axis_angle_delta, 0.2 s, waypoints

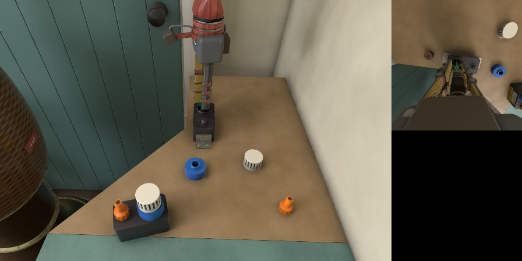R 653 45 89, -1 -1 -100, 9 -100 0, 25. Camera 592 -479 498, 5 71 -71, 100 -7 0

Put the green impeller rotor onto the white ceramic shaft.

position: 0.0 -0.1 -1.0; rotation: 0.14 -0.99 -0.10 0.2; gripper: 0.0
